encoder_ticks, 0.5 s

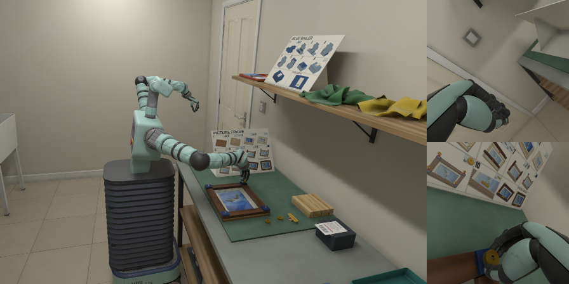R joints 59 78 -57 96 107 -53 3, 549 -313 897, -1 -1 -100, 78 62 -1, 19, tips 12 24 104, 20 56 105, 5 55 104. L joints 36 140 -18 120 139 -53 35, 410 362 1155, 1 0 -100, -100 3 -1, 0, tips 12 -36 104, 20 -41 105, 6 -43 105. Torso joints 220. Base. Camera -104 -1666 1635, 30 90 -33, 95 -30 5
2721,2941,1405,3139,3266,1450,2082,19,12,24,104,20,56,105,5,55,104,2458,3642,1843,3418,3628,1445,2451,0,12,-36,104,20,-41,105,6,-43,105,220,0,0,2048

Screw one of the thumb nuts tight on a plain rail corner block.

2807,2900,1309,3296,2863,1098,3236,4,14,32,102,19,52,104,5,53,103,2458,3642,1844,3417,3628,1445,2451,0,12,-39,103,19,-40,105,6,-41,104,219,0,0,2048
